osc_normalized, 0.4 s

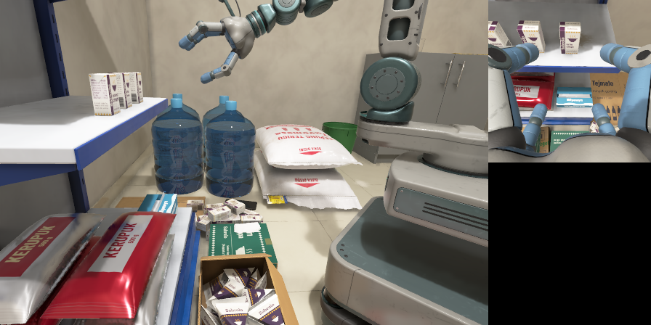R 643 249 662, 60 60 -53, 25 -77 -58, 109, tips 0 -64 158, 64 0 157, 0 64 158, -64 0 158. Camera 73 735 644, 60 -73 -33, -76 -65 4

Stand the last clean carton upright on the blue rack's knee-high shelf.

[-0.025, -0.024, 0.001, 0.000, 0.000, 0.000, -0.37, 0.000, 0.000, 0.000, 0.000, 0.000, 0.000, 0.000, 0.000, 0.000, 0.000, 0.000, 0.000]
